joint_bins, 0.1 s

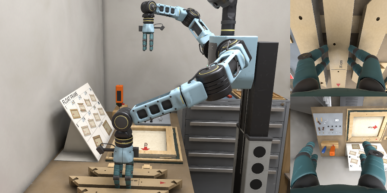R joints -27 134 49 99 -50 95 129, 431 -243 433, 0 0 -100, 0 100 0, 112, tips 19 -66 131, 19 66 131, -19 66 131, -19 -66 131. L joints 59 65 -82 70 -96 66 -84, 476 473 18, 0 0 -100, 0 -100 0, 43, tips 19 29 130, 19 -30 131, -19 -30 131, -19 29 131. Torso joints 805. Base. Camera 365 1299 503, 5 -97 -22, -100 -5 1

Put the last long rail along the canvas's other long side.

128 128 128 128 128 128 128 255 128 128 128 128 128 128 128 128 128 128 128 128 131 133 129 136 127 134 130 64 128 128 128 128 128 128 128 128 128 128 128 128 128 128 128 128
